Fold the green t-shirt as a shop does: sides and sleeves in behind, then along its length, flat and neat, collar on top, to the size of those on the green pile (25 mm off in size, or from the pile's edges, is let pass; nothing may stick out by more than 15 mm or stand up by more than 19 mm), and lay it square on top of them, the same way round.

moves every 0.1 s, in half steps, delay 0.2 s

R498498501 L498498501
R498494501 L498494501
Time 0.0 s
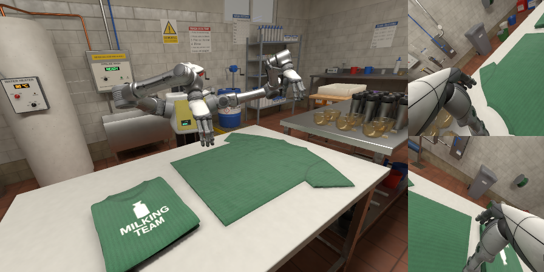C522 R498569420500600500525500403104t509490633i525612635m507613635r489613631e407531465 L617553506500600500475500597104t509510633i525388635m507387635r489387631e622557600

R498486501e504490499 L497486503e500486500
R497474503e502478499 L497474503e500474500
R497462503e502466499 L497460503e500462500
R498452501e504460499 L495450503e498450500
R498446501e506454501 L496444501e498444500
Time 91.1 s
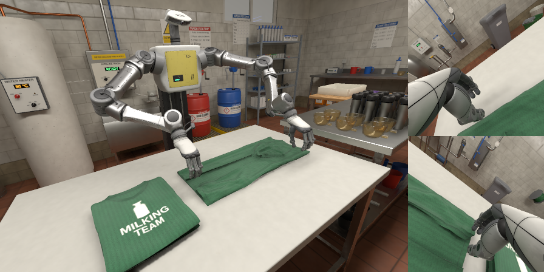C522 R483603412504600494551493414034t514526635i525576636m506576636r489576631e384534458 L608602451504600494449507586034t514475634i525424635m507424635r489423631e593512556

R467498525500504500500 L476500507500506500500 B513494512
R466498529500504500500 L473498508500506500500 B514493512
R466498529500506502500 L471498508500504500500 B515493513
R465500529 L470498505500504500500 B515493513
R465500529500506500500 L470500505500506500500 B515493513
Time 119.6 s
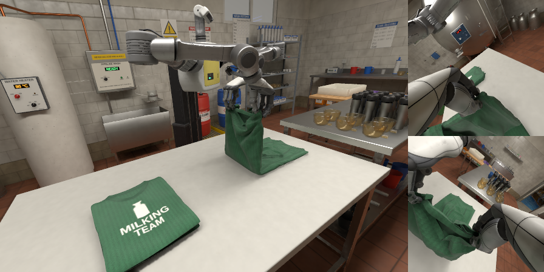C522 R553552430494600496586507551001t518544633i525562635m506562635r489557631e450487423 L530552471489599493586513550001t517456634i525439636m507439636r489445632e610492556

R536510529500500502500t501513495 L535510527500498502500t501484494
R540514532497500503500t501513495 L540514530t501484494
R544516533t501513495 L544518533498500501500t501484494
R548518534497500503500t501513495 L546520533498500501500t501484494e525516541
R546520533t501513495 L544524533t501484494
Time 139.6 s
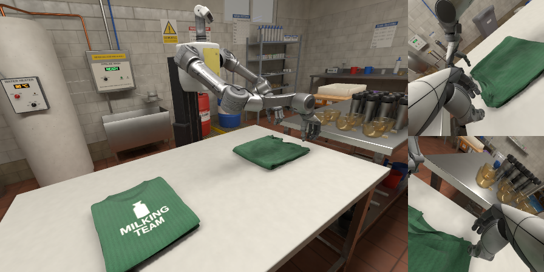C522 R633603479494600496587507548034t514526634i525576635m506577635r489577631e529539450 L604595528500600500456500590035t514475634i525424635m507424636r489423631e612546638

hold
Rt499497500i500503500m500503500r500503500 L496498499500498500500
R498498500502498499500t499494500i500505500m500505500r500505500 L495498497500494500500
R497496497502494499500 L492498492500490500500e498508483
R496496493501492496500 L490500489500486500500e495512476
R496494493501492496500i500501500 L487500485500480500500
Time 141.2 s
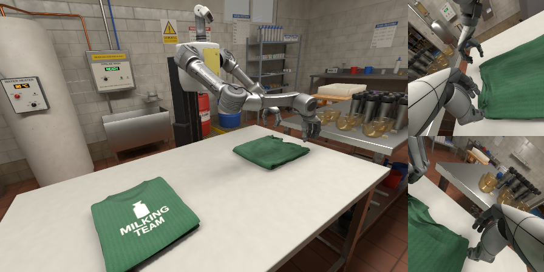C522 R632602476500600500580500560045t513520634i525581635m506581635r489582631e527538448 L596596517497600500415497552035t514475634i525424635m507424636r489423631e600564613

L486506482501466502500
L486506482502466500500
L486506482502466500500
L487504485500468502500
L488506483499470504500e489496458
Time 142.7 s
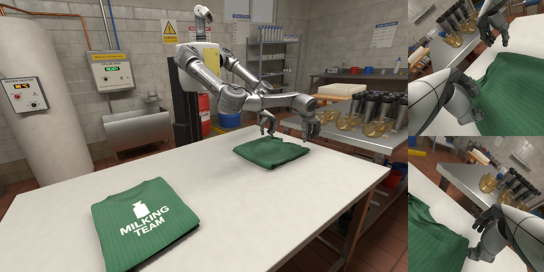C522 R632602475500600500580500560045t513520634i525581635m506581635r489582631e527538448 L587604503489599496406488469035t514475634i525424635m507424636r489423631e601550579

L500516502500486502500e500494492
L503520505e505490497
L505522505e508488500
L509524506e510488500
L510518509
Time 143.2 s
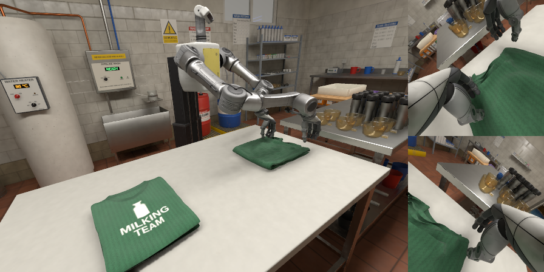C522 R632602475500600500580500560045t513520634i525581635m506581635r489582631e527538448 L587609503487599494411486457035t514475634i525424635m507424636r489423631e601549577

L512512509
L514508511
L517504516
L522502520
L526502520
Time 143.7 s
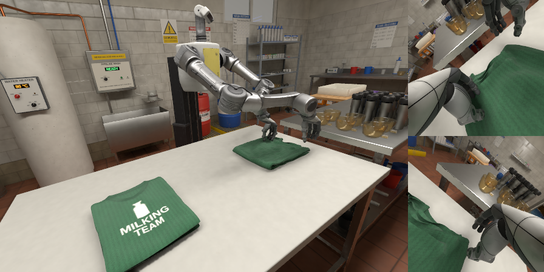C522 R632602476500600500580500560045t513520634i525581635m506581635r489582631e527538448 L591613505487599494411486457035t514475634i525424635m507424636r489423631e603548580

L526502520
L526500522
L524500522
L524500522e516490518
L522498520e517488516
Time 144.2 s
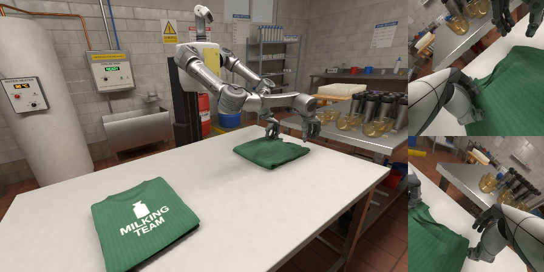C522 R632602476500600500580500560045t513520634i525581635m506581635r489582631e527538448 L597614510487599494411486457035t514475634i525424635m507424635r489423631e607548586

L524498520
L522498520
L522498522
L520498519
L518500519
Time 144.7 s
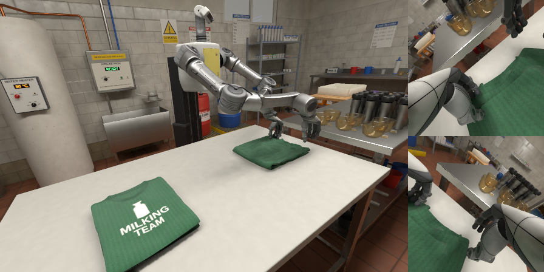C522 R632602476500600500580500560045t513520634i525581635m506581635r489582631e527538448 L604614515487599494411486457035t514475634i525424635m507424635r489423631e611546591

L517498516
L513496515
L513492515
L511488513
L506484510500500498500
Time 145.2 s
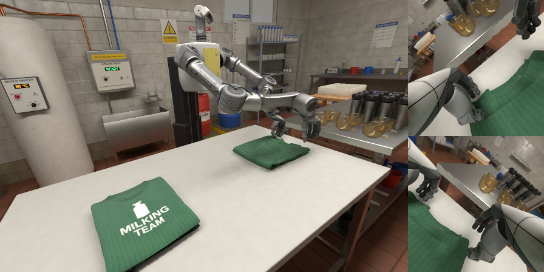C522 R632602476500600500580500560045t513520634i525581635m506581635r489582631e527538448 L608614519487599494411486457035t514475634i525424635m507424635r489423631e613545596

L501482506501500496500e507488497
L497480505503500495500e506486491
L495478505503500495500
L493478503504500493500
L494480501
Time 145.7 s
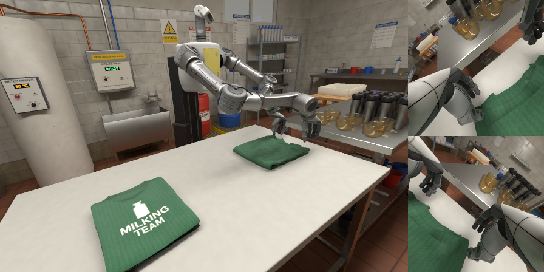C522 R632602476500600500580500560045t513520634i525581635m506581635r489582631e527538448 L609609521491599495410490457035t514475634i525424635m507424635r489423631e614542596

L492482500503500495500
L494484501
L493488503501500496500
L496492501
hold
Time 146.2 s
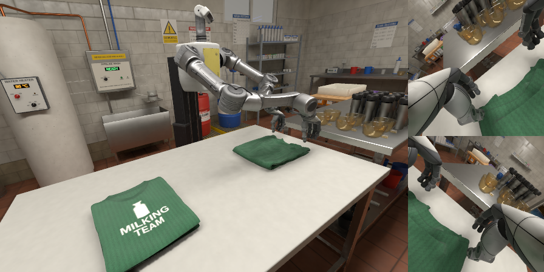C522 R632602476500600500580500560045t513520634i525581635m506581635r489582631e527538448 L608605521495600497410494457035t514475634i525424635m507424635r489423631e614542594

hold
hold
R500500502500502500500t500498500i500502500m500502500r500502500 L498500501t500503500i500497500m500497500r500497500
R499504504500502502500 L495504503500498500500t499506500i500493500m500493500r500493500
R497508505500502502500r500502500 L491508502t499507500i500493500m500493500r500493500
R497512505497504503500 L489512502500498500500
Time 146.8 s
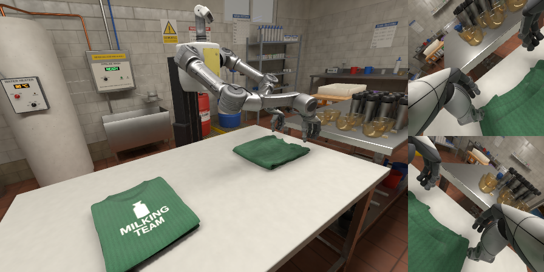C522 R632602476500600500580500560047t513519634i525582635m506583635r489583631e527538448 L608605520495600497410495457038t514476634i525422635m507422635r489421631e614542594

R497520505497506503500 L490516500500496502500
R496524507497506503500 L492518500
R497526505497506505500 L494520501500496500500
R497528503497506505500 L493522503
R497528503 L495524503e495506497
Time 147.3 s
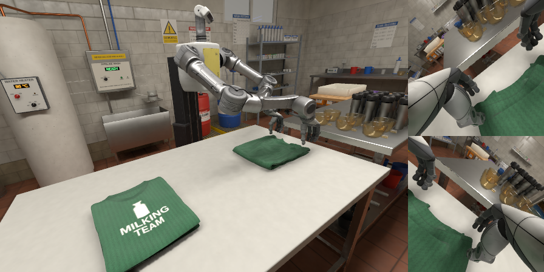C522 R632608477497600498583504556049t513518634i525583635m506583635r489584631e528540450 L606609520495600497411494454050t513482634i525416635m507416635r489416631e612545593

R497528503 L497524503e497504497
R497526503 L498524501e496506499
R497524503 L498522501e494508499
R498520501 L500520502e494506499
R498516501 L500516502
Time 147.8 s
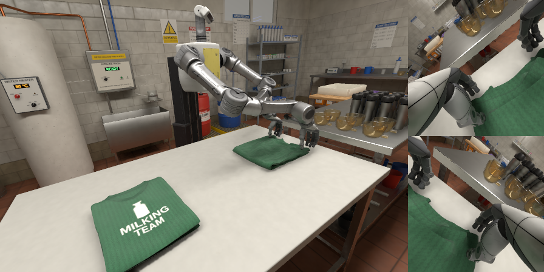C522 R631616477494600497584506554049t513518634i525583635m506583635r489584631e529544453 L605616520495600497412494453050t513482634i525416635m507416635r489416631e610547592

R498512501 L498510501
R500508502 L498508501
R500508502
R498508501 L500508502500500500500
hold
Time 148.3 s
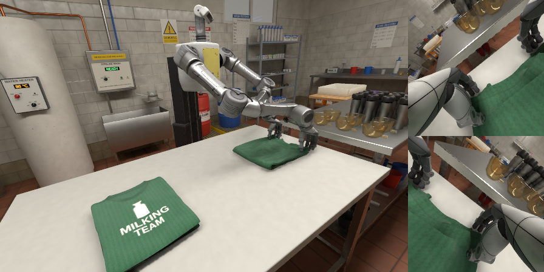C522 R632618477495600496584507554050t513517634i525583635m506583635r489584631e530544455 L605618520494600497412494453050t513482634i525416635m507416635r489416631e609548592

hold
Rt500502500
hold
Rt501503500i500498500m500498500r500498500 Lt500498500i500502500m500502500r500502500
R496506499t500505500m500499500r500495500 L498508500t500495500r500505500
R494506499t501510499i500496500m500498500r500494500 L496508499t501491499i500504499m500503499r500506500
R494508499500500500500t500503500i500498500m500498500r500498500 L496506499500500500500t500497500i500502500m500503500r500502500
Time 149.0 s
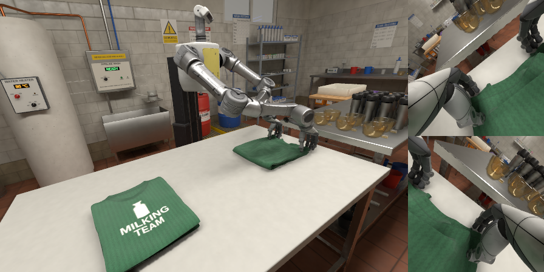C522 R631618477494600496584507554049t513517634i525582635m506582635r489583631e530544455 L605618520494600496412493454048t513482634i525417635m507417635r489417631e609548593

R494508499t500504500i500498500m500499500r500499500 L496506499t500495500i500503500m500502500r500503500
R494506501t501511498i500495499m500497499r500497500 L496506501t501488498i500506499m500503499r500503500
R494506499500500500500t501519496i499490498m500495499 L496506501t501481496i499511498m500506498r500504500
R494506499t501520496i499490498m500494499r500497500 L496506499t501481496i499510498r500503500
R494506501t501516497i499493499m500495499r500497500 L498506500500498500500t501486497i499507499m500505500r500503500
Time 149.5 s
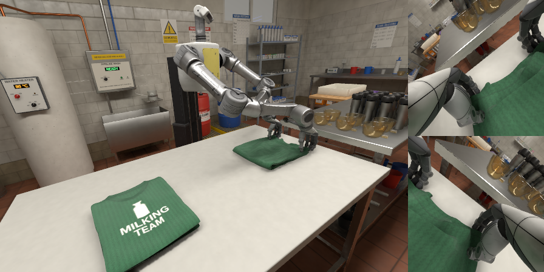C522 R630618476493600495584508554038t514524633i525577635m506579634r489577631e530544454 L604618520493600496412491454036t515475633i525424634m507422634r489423631e609548592

R494504501500502500500t500510498i500495499m500495499r500496500 L498506501t500491498i500505499m500505500r500504500
Rt499507499i500495500m500495500r500495500 L496504501500500500500t499493499i500505500r500504500
R496504501500500502500t499506499i500495500r500496500 L496504501t499493499i500505499m500504500r500504500
R494504501t499507499i500495500m500495500r500496500 L496504501500500502500t499493499i500506499m500504500r500504500
R494504501t499507498i500495499m500495499r500496500 L494506501t499493499i500507499m500504500r500504500
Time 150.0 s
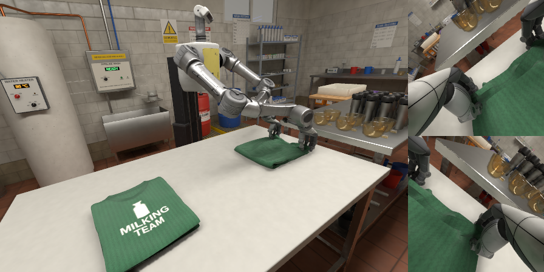C522 R630619476493600495584509554012t517540630i524566633m506572634r489571631e529544454 L603618519492600495412491454012t517459630i524432634m507430634r489429631e609549592

R492504498t499507498i500495499m500494499r500496500 L494506501t499493498m500504499r500504500
Rt499507498i499495499r500496500 L494506501t500493498i499507498m500504499r500504500
R492504498t499507498m500496499 L494506501t500493498i499507498
R492504498t499507498i499494498m500495499r500498500 L494506499t499493498m500503499r500502500
R492504498500500502500t499507498r500498500 L492506498t499493498m500503500r500502500
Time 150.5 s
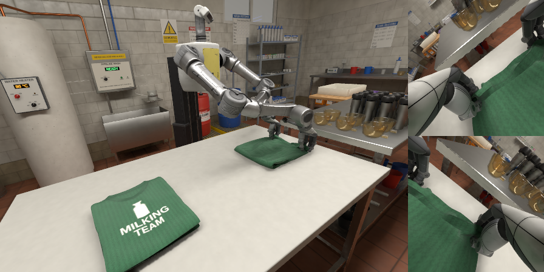C522 R629619475492600495584509554005t518544630i524563634m507568634r489565631e528544453 L602619519492600495412490453005t518456630i524436634m507434634r489435632e608549592

R492504498t500507498i500493498 Lt499493498i499507498
R492504498t500508498m500497499r500498500 L492506500t500493498m499504499
R492504498t500508498i499492498m500497499 L492506500t500492498i499508498m499505499r500502500
R492506498t500508497m500496499r500498500 L492506498t500492498
R492506498t500508497i499491497 L492506498500500502500t500492497
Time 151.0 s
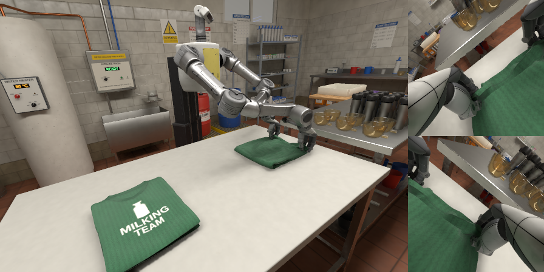C522 R628618475492600494584510554002t518546631i524564634m507565634r489563631e527544452 L601618518492600495412490453004t518455631i524436634m506434634r489437632e608549591

R490506498t500509497m499495499r500498500 Lt500491497i499510497m500505498r500502499
R490506498t500509497 L494506499t500491497
R493506496t500509497i499491497 L492506498t500491497
Rt500509497i499490497r500499500 Lt500490496m500506498
R494506499t500510497m500495498 Lt500490496
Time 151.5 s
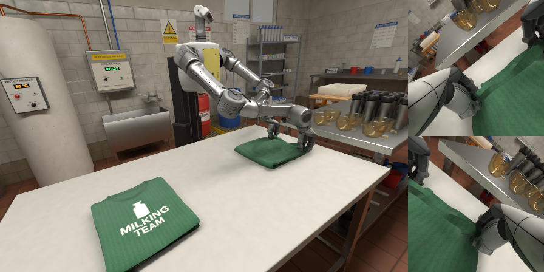C522 R627618474492600494584510554002t518546631i524563634m506564635r489561632e527544452 L600618518491599494412490454003t518455631i524436635m506435635r489439631e607550591

Rt500510496r500499500 Lt500490496r500502500
Rt500510496r500498499 Lt500490496
Rt500510496 Lt500490496i499510497
Rt500510496 Lt500490496
Rt500510496 Lt500490496
Rt500510496 Lt500489496
Rt500510496 Lt500489496
R494506499t500510496 Lt500489496
R494502499500500502500t500510496 L496504501t500489496
R494498499t500510496 L496498501500500502500t500489496
R494490499497500503500t500510496 L494490499499500504500t500489496
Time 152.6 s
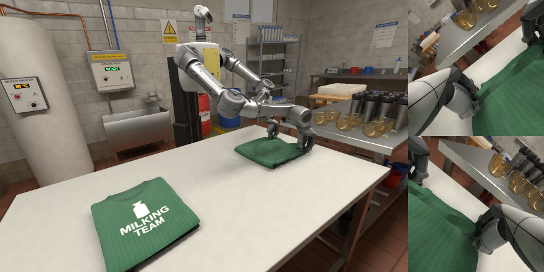C522 R627618474492600494584510554002t518546631i525563635m506564635r489559631e526544452 L600618517491599494412490453003t518455631i525437635m506436635r489440631e607550591

R492478498497500505500t500510496 L492480498499500506500t500489496e508488500
R492468498497500505500t500510496i499489496m500495498 L490470498497500505500t500489496
R490464498497500505500t500511496 L488464497497500505500t500488496
R488462497497500505500t500511496 L487464495497500505500t500488496i499509497
R485464492497500505500t500511496i498490497 L485466492497500505500t500488496i499510497m500505499r500501500
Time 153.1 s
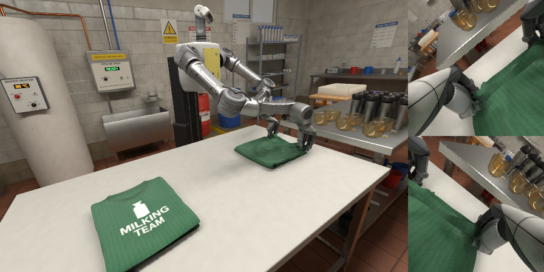C522 R625614473488599492583514554001t518545631i525563635m506564635r489559631e526541449 L598614517487599493413485454002t518456632i525438635m506437634r489440631e609548591

R483466492497500505500t500511496 L481466492497500505500t501488495m500506498
R481466492496500507500t500511496m500494498 L479466491497500505500t501487495r500502500
R478466491496500507500t500512495i498490496r500499500e500474484 L478466489496500507500t501487495i498510496
R476466490496500507500t501512495e496474481 L478468489498500508500t501487495m499506498e506486485
R474466488497500505500t501512495i499489496e494476482 L476468488499500506500t501486495e511474480
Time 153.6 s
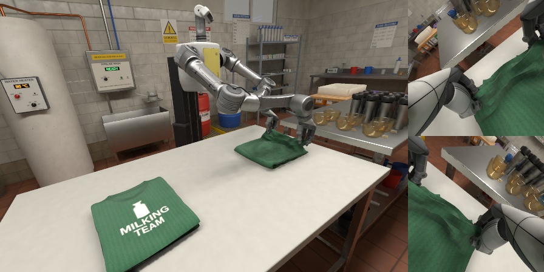C522 R621605470483598489582520553002t518545632i525562635m506563635r489559631e525535444 L594605514482598490414479454002t518456632i525438635m507437635r489441632e609547590

R472470487497500505500t501512495 L474470488497500505500t501486495e516464477
R474474488497500505500t501513495 L474472488497500505500t501486495r500501500e518458477
R478480489497500505500t501513495 L479478491499500506500t501486494i499511496e515462479
R485484494t501513495 L485484492t501486494e508476485
R490490498t501513495m500494498 L490490498t501486494i498511496e502490492
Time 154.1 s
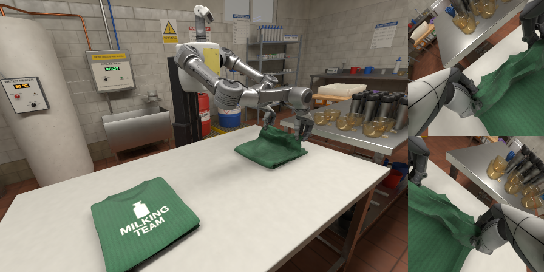C522 R614597467478597486581526552001t518545632i525562635m507563635r489558631e521530439 L588597510477597487415474455002t518456633i525438635m506438635r489442632e613538585

R496494501500500502500t501513495 L496496501498500501500t501486495m500506498
Rt501513495r500499500 L498498501t501486495
R499498504t501513495 Lt501486495
Rt501513495 Lt501485494r500501500
Rt501513495 Lt501485494m500506497
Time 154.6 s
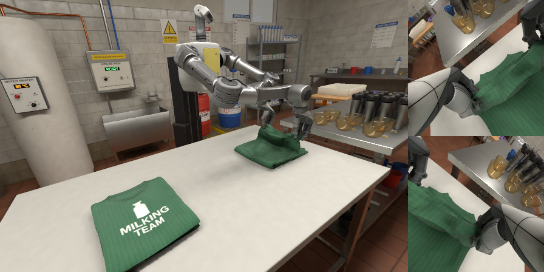C522 R613596466477596485581527552001t518544632i525562635m507562635r489557631e520529438 L586596509476596486415472455001t518456633i525439635m506439635r489443632e613538584

Rt501513495 Lt501485494
Rt501513495 Lt501485494
Rt501513495 Lt501485494
Rt501513495 Lt501485494
Rt501513495 Lt501485494
Rt501513495 Lt501485494
Rt501513495 Lt501485494
Rt501513495 Lt501485494
Rt501513495 Lt501485494
Rt501513495 Lt501485494
Rt501513495 Lt501485494
Rt501513495 Lt501485494
Rt501513495 Lt501485494
Rt501513495 Lt501485494
Rt501513495 Lt501485494
Rt501513495 Lt501485494
Rt501513495 Lt501485494
Rt501513495 Lt501485494
Rt501513495 Lt501485494
Rt501513495 Lt501485494
Rt501513495 Lt501485494
Rt501513495 Lt501485494
Rt501513495 Lt501485494
Rt501513495 Lt501485494
Rt501513495 Lt501485494
Rt501513495 Lt501485494
Rt501513495 Lt501485494
R500500502t501513495 L500500502t501485494
R500504502t501513495 L500504502500500498500t501485494
R498512501500500498500t501513495 L499512504t501485494
R498518501t501513495 L499520504502500499500t501485494
R498526501501500496500t501513495 L499526504503500497500t501485494
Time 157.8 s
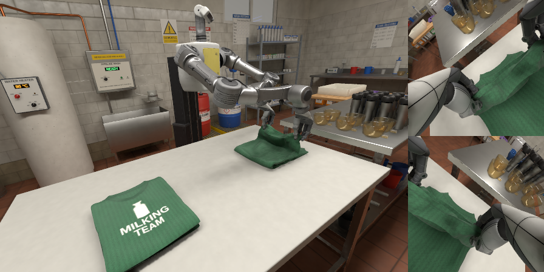C522 R613597466478596485581527552001t518544632i525562635m507562635r489557631e520530439 L586597509476596487415473455001t518456633i525439635m506439635r489443632e612538584

R499530504503500497500t501513495 L501530502501500494500t501485494
R501532504503500495500t501513495 L503530505501500494500t501485494
R503528505503500495500t501513495 L505528505501500494500t501485494
R504528507503500495500t501513495 L508528508503500495500t501485494
R512524511504500493500t501513495 L512526511504500493500t501485494
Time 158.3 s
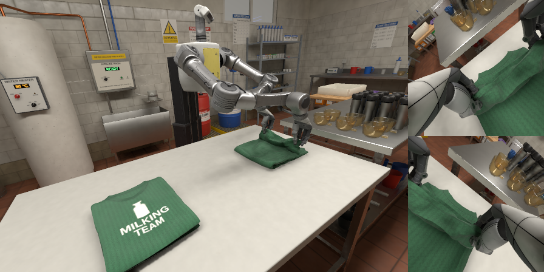C522 R613605466481597488582523553001t518544632i525562635m507562635r489557631e519535441 L587605510480597489414477454001t518456633i525439635m506439635r489443632e610541583

R518522512504500491500t501513495 L517524514504500493500t501485494
R521522515504500491500t501513495 L521522515502500492500t501485494e505496503
R521520517504500493500t501513495 L523518516504500493500t501485494
R519516515504500493500t501513495 L521516515504500491500t501485494
R518510512504500491500t501513495 L516512512504500491500t501485494
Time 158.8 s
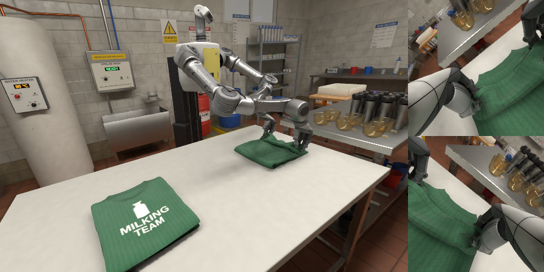C522 R618612469487599492583515554001t518544632i525562635m507562635r489557631e520540444 L592612513486599493413484454001t518456633i525439635m506439635r489443632e610542584

R512508511504500493500t501513495 L512510511504500493500t501485494
R508504508503500495500t501513495 L508504508501500494500t501485494
R505502505t501513495 L504502507501500496500t501486495
R505500505500500498500t500511497i498491497m499495498 L505500505t500490496i499509497m500504498
R504498507t500510497 L505500505t500491497i499508497
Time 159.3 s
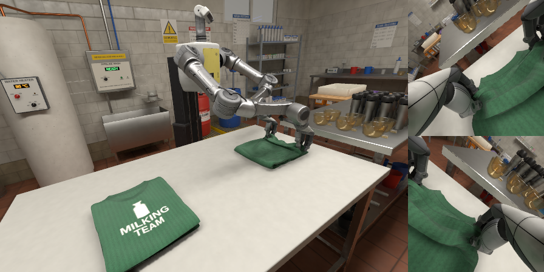C522 R622614471492600495584509554001t518545632i525562635m507563635r489557631e521542447 L596614515492600495412491454001t518456633i525439635m506439635r489443632e610542584

R504498507t500508498i499492498m500496498r500501500 L505498505t500493498i499506498m500503499r500499500
R505498505t499501500i499496499m500498499r500504500 L505498505t500499500i499503499m500501499r500497500
R503496505t498492501i500503499m500503499r500509500 L505498505500500502500t499507501i500496500m500496500r500492500
R503496505t499495502i500501500m500499500r500505500 L505498505t499504501i500499500m500499500r500495500
R505496505500500502500t499492501i500504500m500503500r500505500 L503498505t499507501i500495500m500496500r500494500
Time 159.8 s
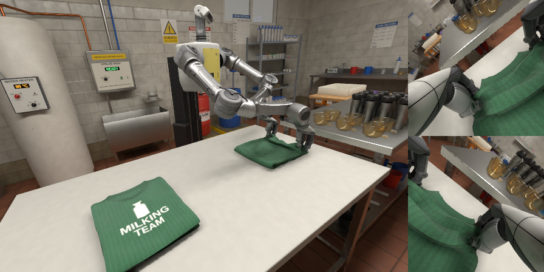C522 R623614472493600495584509554007t517540633i525563635m506564635r489563631e522543448 L597614516491600495412490453007t517460634i525437635m506437635r489438632e611542585

R505498505t499497500i500501500m500501500r500501500 L505498505t499503500i500499500m500499500r500498500
R504496507t499495500i500504500m500505500r500505500 L505498505t499505500i500496500m500496500r500495500
R504496507498500500500t500499500i500501500m500501500r500501500 L504496507t500501500i500499500m500499500r500499500
R505496505t500497500i500504500m500503500r500504500 L504496507t499504500i500496500m500496500r500496500
R505498505500502500500t500499500i500501500m500501500r500500501 L504498507498500501500t500501500i500499500m500499500r500499500
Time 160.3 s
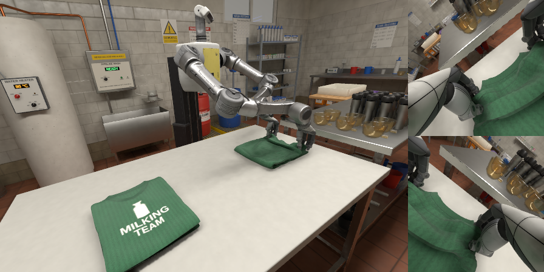C522 R625614473492600495584510554016t516534634i525566635m506567635r489567631e524542449 L599614517491600495412490453016t516466634i525434635m506433635r489433632e612541586

R505498503500502502500t499496500i500504500m500504500r500504500 L503498507t499504500i500496500m500496500r500495500
R505498503t500499500i500501500m500501500r500501500 L503498507t500501500i500499500m500499500r500499500
R505496503t499497500i500504500m500504500r500504500 L503498507500502500500t499504500i500496500m500496500r500496500
R505496505500502500500t500499500i500501500m500501500r500501500 L504498509t500501500i500499500m500499500r500499500
R505496505t499496500i500504500m500504500r500504500 L504498509t499504500i500496500m500496500r500496500
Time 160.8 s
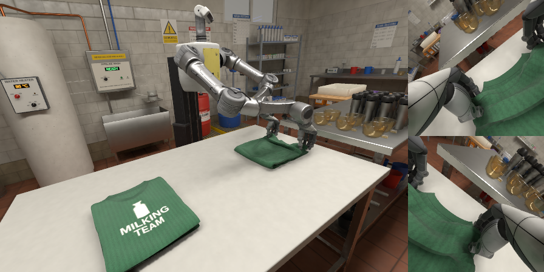C522 R627614473491599494584511553022t515531634i525570635m507570635r489571631e526542450 L600614518491599494412489454023t515469634i525430635m507430635r489429632e613541588

R505498505498502500500t500499500i500501500m500501500r500501500 L502498509500500502500t500501500i500499500m500499500r500499500
R505498503t499497500i500503500m500504500r500504500 L503498507t499504500i500496500m500496500r500496500
R505498503t500499500i500501500m500501500r500501500 L503498507t500501500i500499500m500499500r500499500
R505496503500502502500t499496500i500504500m500503500r500503500 L503498507t499504500i500496500m500496500r500496500
R505496503t500499500i500501500m500500501r499500500 L504498507500502500500t500501500i500499500m500499500r500499500
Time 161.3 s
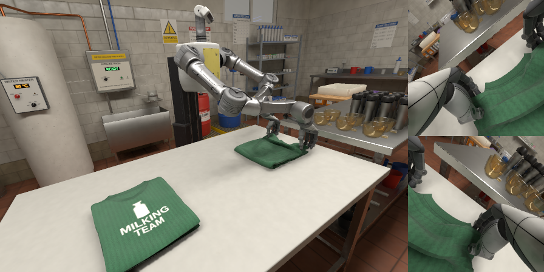C522 R629614474490599494585511552030t515528634i525574635m507574635r489575631e528542451 L601614520490599494412488454031t515473634i525426635m507425635r489425632e614541591

R503498503t499497500i500503500m500503500r500503500 L504500509t499504500i500496500m500496500r500496500
R503498505t499494500i500506500m500506500r500506500 L504500509t499506500i500494500m500494500r500494500
R503498505t499491500i500509500m500509500r500509500 Lt499509500i500491500m500491500r500491500
Rt498489500i500510500m500511500r500510500 L500498502500500502500t498510500i500490500m500490500r500491500
R498502501500502500500i500507500r500508500 L498502501
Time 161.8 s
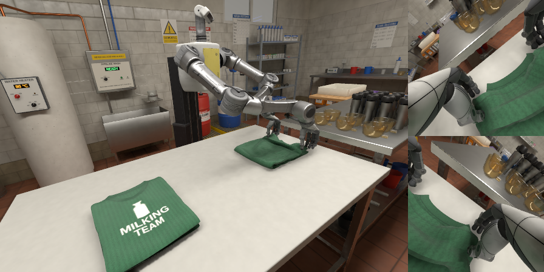C522 R630614475490599494585512551044t514521634i525581635m507581636r489582631e530541452 L602614521490599495411488455046t514480634i525418635m507418635r489417632e615540592

R498508501i500504500 L498508501
R498512501 L498512501e499500496
R498514501 L500514502
R498514501 L500512502
R498512501 L498512501
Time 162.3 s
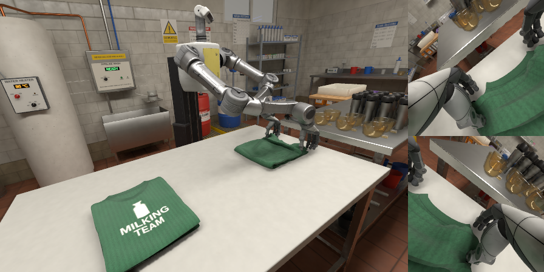C522 R630616475489599494585512551059t512513634i525588635m507589635r489589631e530543454 L602616521489599494411487455059t512487634i525411635m507411635r489411632e614541592

R498506501 L498508501
R498506501 L500506502
Rt500500499
Li500500501
Rm500501500
